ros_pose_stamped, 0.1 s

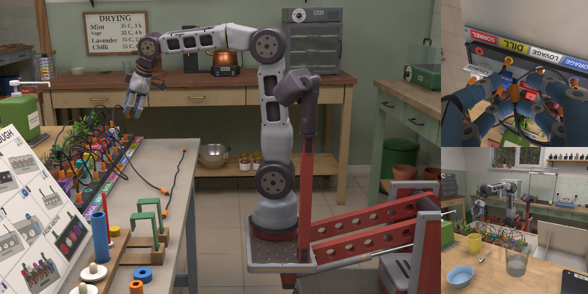R 793 -129 955, 39 -19 -90, -19 94 -28, 29, tips 19 -22 147, 18 22 147, -18 9 144, -18 -9 144. Base. Camera 437 1382 1295, 3 -95 -30, -100 -2 -2
pose: {position: {x: 0.7928, y: -0.1289, z: 0.9548}, orientation: {x: -0.123, y: 0.967, z: -0.122, w: 0.185}}
gripper: {position: 0.0287}
thumb: {thumb_x: 0.0186, thumb_y: -0.0224, thumb_z: 0.1469}
index: {index_x: 0.0184, index_y: 0.0224, index_z: 0.1467}
middle: {middle_x: -0.0184, middle_y: 0.0090, middle_z: 0.1440}
ring: {ring_x: -0.0184, ring_y: -0.0086, ring_z: 0.1439}
base: {forward: 0.0000, left: 0.0000, turn_left: 0.000}

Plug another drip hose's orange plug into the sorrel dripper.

pose: {position: {x: 0.8344, y: -0.1052, z: 0.9451}, orientation: {x: -0.010, y: 0.958, z: -0.076, w: 0.275}}
index: {index_x: 0.0184, index_y: 0.0225, index_z: 0.1466}
middle: {middle_x: -0.0184, middle_y: -0.0046, middle_z: 0.1372}
ring: {ring_x: -0.0184, ring_y: 0.0050, ring_z: 0.1373}
base: {forward: -0.0001, left: 0.0002, turn_left: 0.000}
